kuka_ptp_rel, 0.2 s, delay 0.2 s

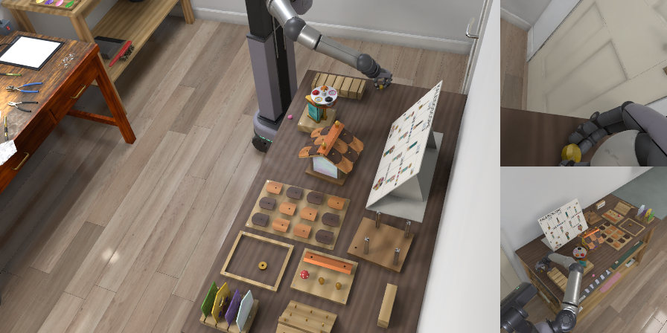R joints 104 45 49 71 -34 -41 -62, 588 -199 13, 1 0 -100, 54 84 0, 17, tips 13 25 105, 20 54 106, 6 54 106, -8 34 55. Torso joints 737. Base. Camera 1224 -1727 1527, -45 46 -77, 81 57 -13

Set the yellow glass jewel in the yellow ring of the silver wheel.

GRIP(0.3)
SET_thumb({thumb_x 0.5, thumb_y 4.7, thumb_z -2.4})
SET_index({index_x -0.7, index_y -1.0, index_z -0.7})
SET_middle({middle_x -0.9, middle_y -1.1, middle_z -1.4})
SET_ring({ring_x 0.0, ring_y 0.1, ring_z -1.3})
